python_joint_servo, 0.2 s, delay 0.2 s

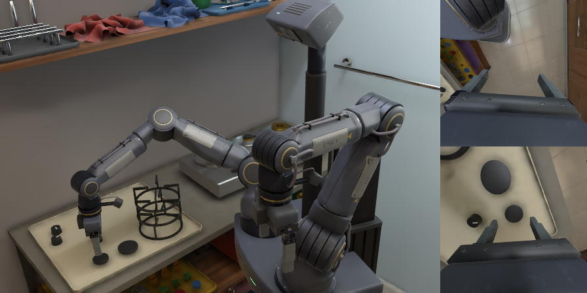R joints 25 56 40 71 -57 72 28, 586 -258 873, 0 0 -100, 6 100 0, 71. L joints 38 -31 21 108 -8 94 -20, 218 306 1168, 0 0 -100, 0 100 0, 110. Torso joints 510. Base. Camera 531 1015 1781, -25 -86 -44, -95 30 -5
right.servo_j([0.445, 0.985, 0.694, 1.244, -0.986, 1.251, 0.484])
right.gripper.move(0.071)
left.servo_j([0.660, -0.536, 0.371, 1.891, -0.145, 1.641, -0.344])
left.gripper.move(0.110)
torso.move(0.510)
base.move(0.000, 0.000, 0.000)

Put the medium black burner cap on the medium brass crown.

right.servo_j([0.456, 1.024, 0.692, 1.242, -1.017, 1.224, 0.493])
left.servo_j([0.660, -0.535, 0.372, 1.889, -0.145, 1.642, -0.344])
